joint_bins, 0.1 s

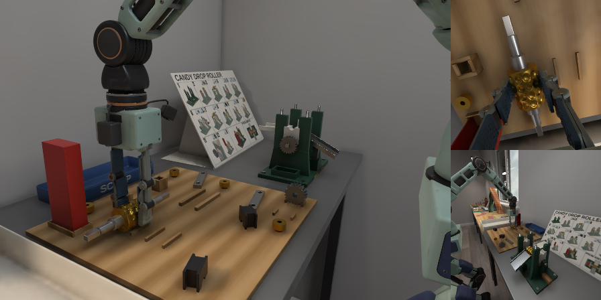R joints -29 43 -14 92 13 47 99, 544 172 47, 0 0 -100, -100 0 0, 43. Torso joints 326. Base. Camera 150 548 312, 47 -84 -28, -87 -49 3

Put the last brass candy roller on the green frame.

128 126 127 127 127 131 129 59 128 128 128 128
